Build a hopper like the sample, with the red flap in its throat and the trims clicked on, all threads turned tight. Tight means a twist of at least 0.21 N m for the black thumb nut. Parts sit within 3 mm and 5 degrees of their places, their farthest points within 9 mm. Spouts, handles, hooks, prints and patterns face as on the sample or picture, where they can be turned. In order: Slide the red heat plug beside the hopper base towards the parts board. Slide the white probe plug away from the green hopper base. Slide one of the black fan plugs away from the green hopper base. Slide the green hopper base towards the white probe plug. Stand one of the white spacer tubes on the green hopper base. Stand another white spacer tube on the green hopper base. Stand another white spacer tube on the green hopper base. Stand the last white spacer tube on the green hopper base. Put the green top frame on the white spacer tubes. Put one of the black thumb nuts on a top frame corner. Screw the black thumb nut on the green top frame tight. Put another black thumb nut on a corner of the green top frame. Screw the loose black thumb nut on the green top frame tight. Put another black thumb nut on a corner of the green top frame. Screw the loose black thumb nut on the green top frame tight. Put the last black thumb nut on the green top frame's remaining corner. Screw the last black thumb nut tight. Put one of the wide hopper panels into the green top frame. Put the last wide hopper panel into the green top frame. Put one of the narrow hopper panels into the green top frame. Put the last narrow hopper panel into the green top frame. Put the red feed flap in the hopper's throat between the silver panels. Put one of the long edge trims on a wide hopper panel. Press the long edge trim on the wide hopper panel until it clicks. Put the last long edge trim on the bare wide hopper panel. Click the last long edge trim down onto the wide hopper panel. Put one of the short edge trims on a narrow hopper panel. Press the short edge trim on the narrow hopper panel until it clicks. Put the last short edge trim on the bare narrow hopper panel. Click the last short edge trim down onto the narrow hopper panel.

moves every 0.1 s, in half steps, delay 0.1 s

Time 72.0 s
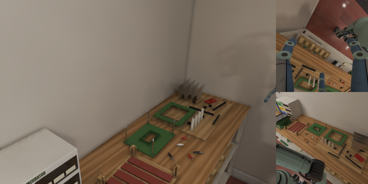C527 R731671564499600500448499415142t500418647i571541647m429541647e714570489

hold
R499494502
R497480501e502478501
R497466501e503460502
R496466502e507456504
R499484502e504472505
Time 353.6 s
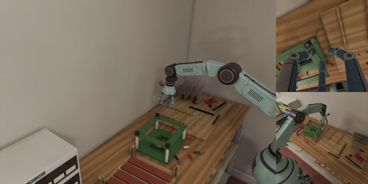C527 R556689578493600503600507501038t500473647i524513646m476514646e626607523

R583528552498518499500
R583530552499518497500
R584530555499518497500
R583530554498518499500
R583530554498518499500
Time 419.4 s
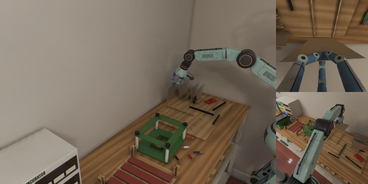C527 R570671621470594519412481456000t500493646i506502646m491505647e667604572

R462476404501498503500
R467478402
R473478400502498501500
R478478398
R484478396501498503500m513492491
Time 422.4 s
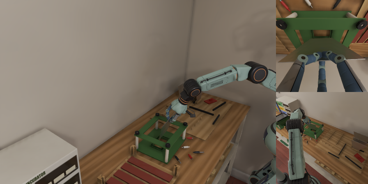C527 R552682522466592521415479452000t500493646i506502646m491505646e657608525

R516526490
R517532488499502502500
R518536486497502501500
R519534489
R518530491500502500500
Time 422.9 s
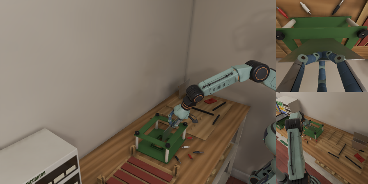C527 R556691519465592521414478454000t500493646i506502646m491505646e658606524

R510526494500502500500
R504522497
R500518500
R500516500
R500510500
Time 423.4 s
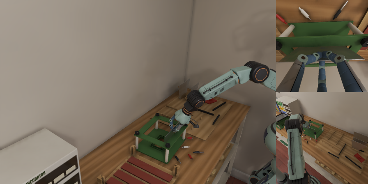C527 R558698518466592521413478455000t500493646i506502646m491505646e657607523

hold
hold
hold
hold
R503498499
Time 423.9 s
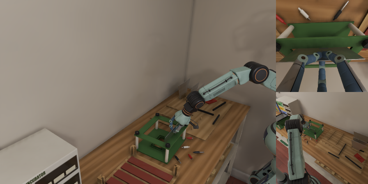C527 R558698518466592521413478455000t500493646i506502646m491505646e657608523

R505498498
R507498495
R510502494
R510502494
R507502495
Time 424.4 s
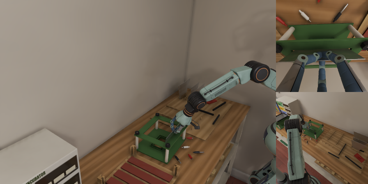C527 R559699517465591521414478455000t500493646i506502646m491505646e658606523

R507502495
R506502496
R504500497
R503498499m513492492
R503498499
